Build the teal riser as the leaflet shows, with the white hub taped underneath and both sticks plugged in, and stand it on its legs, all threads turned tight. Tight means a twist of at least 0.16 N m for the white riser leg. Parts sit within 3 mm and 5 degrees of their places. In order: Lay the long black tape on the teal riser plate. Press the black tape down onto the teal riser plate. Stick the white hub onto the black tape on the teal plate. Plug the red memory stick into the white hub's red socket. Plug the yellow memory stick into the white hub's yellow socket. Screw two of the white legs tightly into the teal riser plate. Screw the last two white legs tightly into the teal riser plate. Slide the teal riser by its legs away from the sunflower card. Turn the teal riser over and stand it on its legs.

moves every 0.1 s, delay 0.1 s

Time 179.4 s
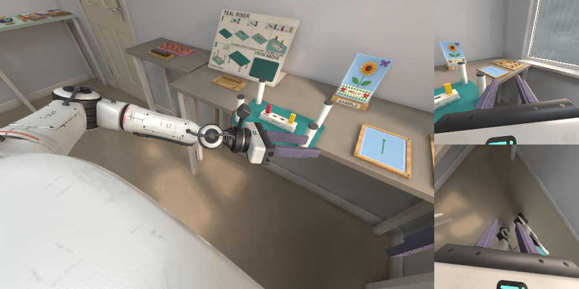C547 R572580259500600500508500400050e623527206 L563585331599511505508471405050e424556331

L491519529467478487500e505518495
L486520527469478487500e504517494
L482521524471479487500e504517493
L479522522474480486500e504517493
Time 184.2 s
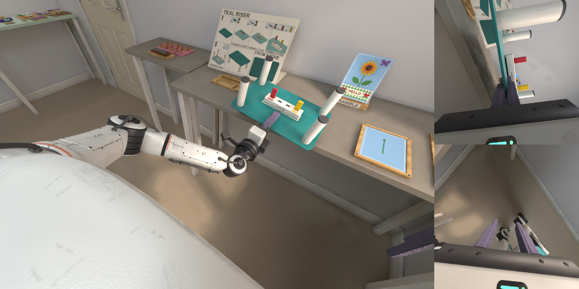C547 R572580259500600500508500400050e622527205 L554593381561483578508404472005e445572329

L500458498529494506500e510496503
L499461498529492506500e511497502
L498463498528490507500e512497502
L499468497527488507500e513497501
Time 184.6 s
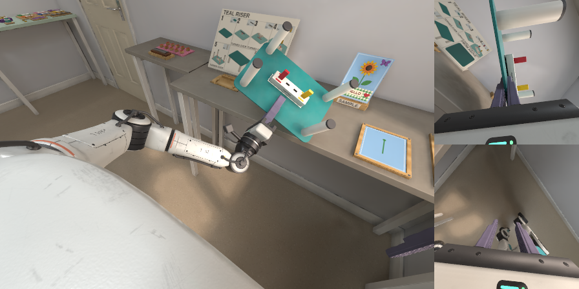C547 R572580259500600500508500400050e622527205 L554577380556459572525426438005e449570330

L499471498526487508500
L499475498524486509500
L499480499523486509500
L500483500522484509500
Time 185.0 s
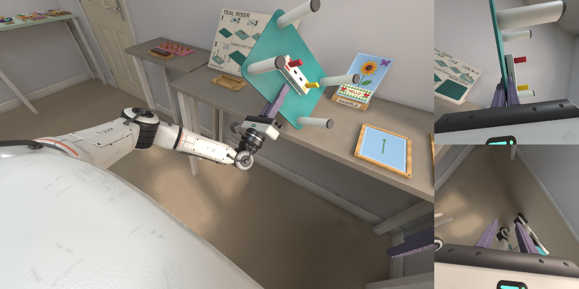C547 R572580259500600500508500400050e622527205 L554567380551442564550459424005e454570330

L502486502520483510500
L504489505518482512500
L506490508516482514500
L509490511514481515500e512493500
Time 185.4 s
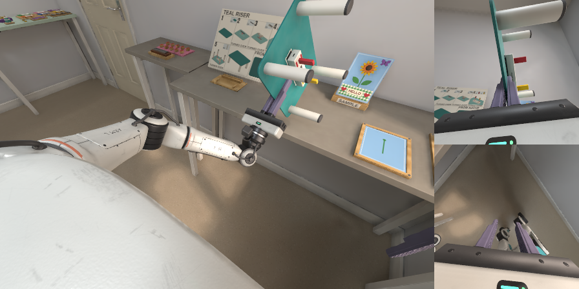C547 R572580259500600500508500400050e622527205 L555563382547434559575494434005e460570329

L510490513513481516500e512491501
L511491515512482518500e509491502
L513492516511483519500e506489502
L512491516510484520500e504490503
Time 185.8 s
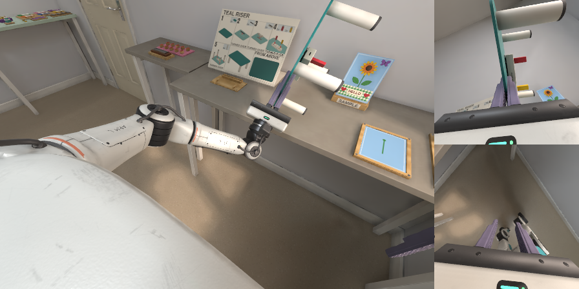C547 R572580259500600500508500400050e622527205 L560561388550439562587530460005e463566331

L513491516508485521500e502488504
L512493516507486522500e501486505
L511494514508487522500e501484505
L510498513507489523500e502484505
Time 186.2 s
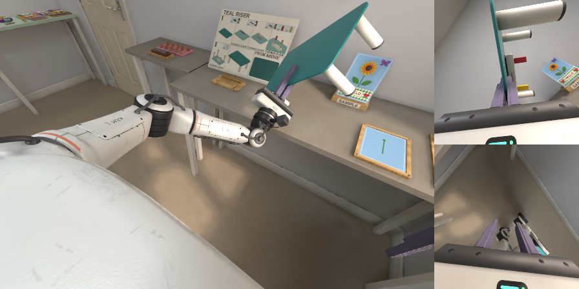C547 R572580259500600500508500400050e622527205 L565561395555452568578560481005e462561333

L509501512506491524500
L508506511506492525500
L507511509507494525500
L506514506506496524500
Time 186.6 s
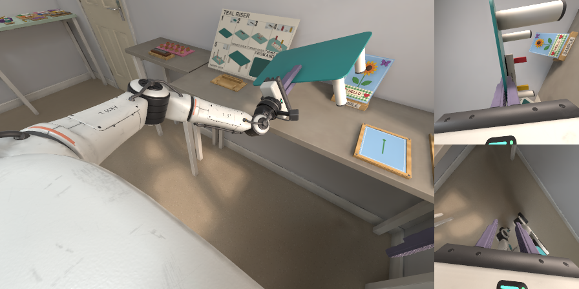C547 R572580259500600500508500400050e622527205 L570566401560476576542591496005e462552336

L503515504505497522500
L502515502505498518500
L500513501505499513500
L501513500503499507500
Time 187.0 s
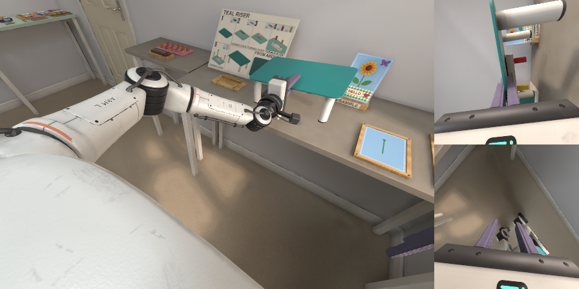C547 R572580259500600500508500400050e622527205 L572575403563494578510599499005e462548336

L500514500502499502500
L500513499502500500500
L499510498
L499506499502500499500
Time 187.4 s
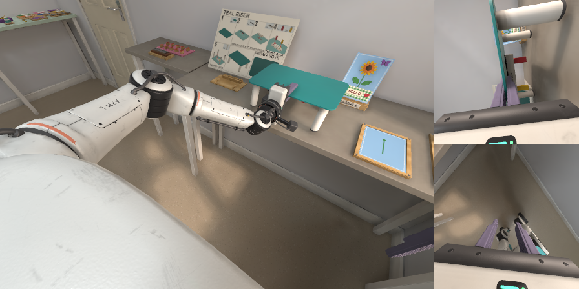C547 R572580259500600500508500400050e622527205 L572584404563500578500600500005e464551335

L499505499
L500501499
hold
hold
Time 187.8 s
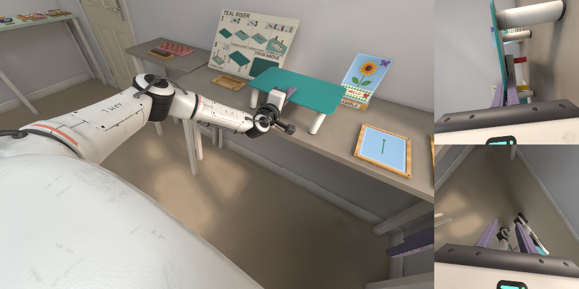C547 R572580259500600500508500400050e622527206 L572586404563500578500600500005e465552335

L500498500
hold
hold
hold
L500500499500500500530
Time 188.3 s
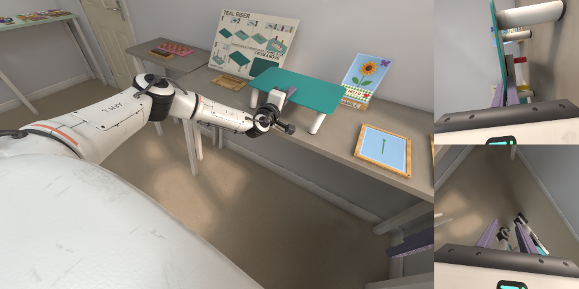C547 R572580259500600500508500400050e623527205 L572586404563500578500600500005e465552335

hold
L500500499
hold
hold
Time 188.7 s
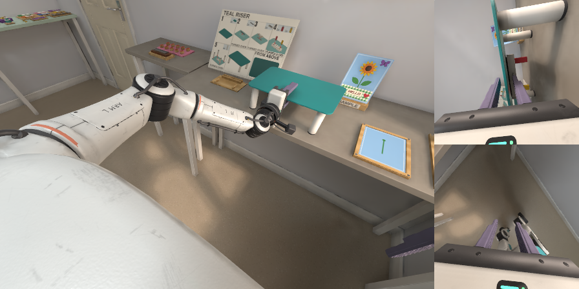C547 R572580259500600500508500400050e623527206 L572585404562500578500600500035e465552336

hold
L499501499
L492502490
L483502479
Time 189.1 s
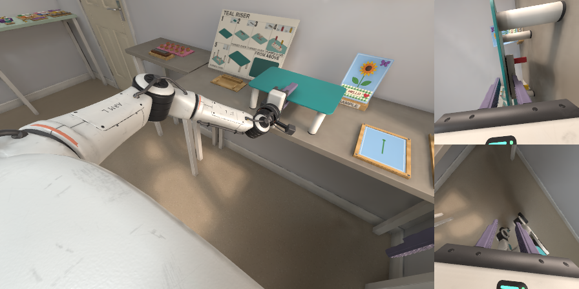C547 R572580259500600500508500400050e622527206 L571586402563500578500600500035e463552336

L476502471
L472501466
L471500464
L471499464
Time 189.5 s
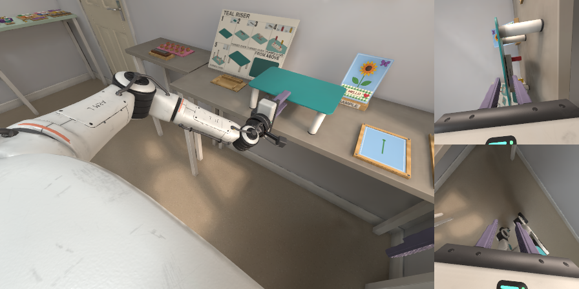C547 R572580259500600500508500400050e623527206 L559586387563500578500600500035e451551337

L471500465
L471501465e479499499
L475500469
L481499476
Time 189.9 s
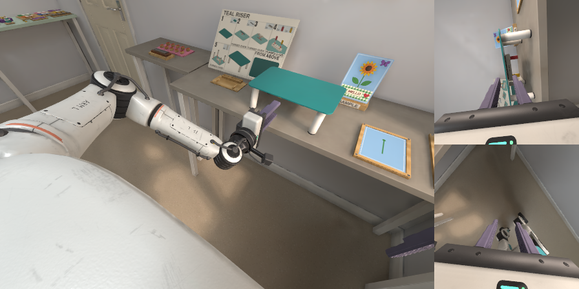C547 R572580259500600500508500400050e623527206 L547586372563500578500600500035e441551337

L488500486
hold
hold
hold
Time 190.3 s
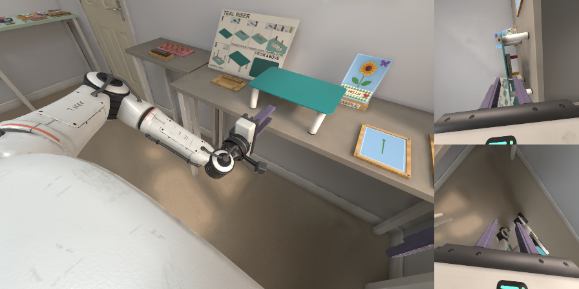C547 R572580259500600500508500400050e623527206 L544586369563500578500600500035e438551336

hold
hold
hold
hold
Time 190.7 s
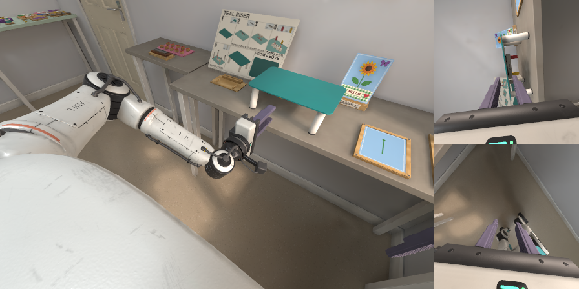C547 R572580259500600500508500400050e623527206 L544586369563500578500600500035e439552336

hold
hold
hold
hold
